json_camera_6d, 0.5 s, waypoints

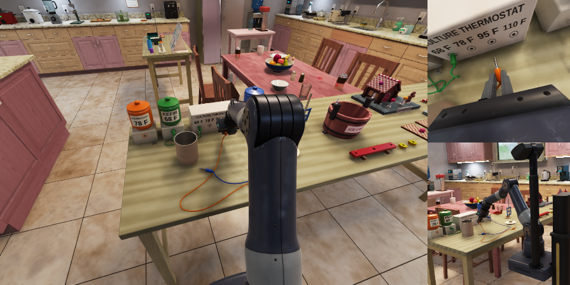R 57 -53 883, -15 28 95, 96 -18 20, 13. Base. Head -14 40. Camera 588, 0 -77 -64
{"arm": {"position": [0.057, -0.053, 0.883], "rotation": [-0.224, -0.943, 0.245, 0.963, -0.176, 0.204], "gripper": 0.013}, "base": [0.000, 0.000, 0.000], "head": [-0.247, 0.694]}

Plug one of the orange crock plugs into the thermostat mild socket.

{"arm": {"position": [0.030, -0.056, 0.891], "rotation": [-0.224, -0.943, 0.245, 0.963, -0.176, 0.203], "gripper": 0.009}, "base": [0.000, 0.000, 0.000], "head": [-0.249, 0.694]}
